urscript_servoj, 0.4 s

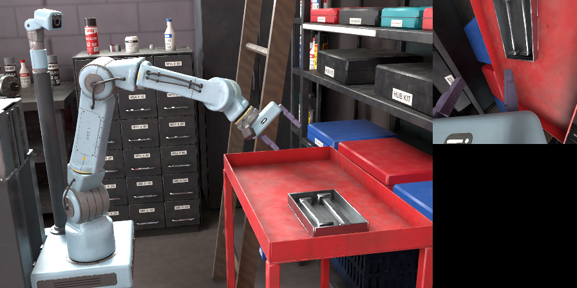R joints 54 14 35 93 -16 34 -110, 595 -235 1000, 69 -21 -69, -71 2 -71, 72. Torso joints 282. Base. Camera 286 -1366 1349, 13 95 -28, 99 -14 -4
servoj([0.9412, 0.2520, 0.6157, 1.6245, -0.2861, 0.5891, -1.9248])
rq_move(1)
set_torso([0.282])
set_base([0.000, 0.000, 0.0000])

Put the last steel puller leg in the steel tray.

servoj([0.9500, 0.2315, 0.6160, 1.6545, -0.2743, 0.5553, -1.9153])
set_base([0.000, 0.000, -0.0001])
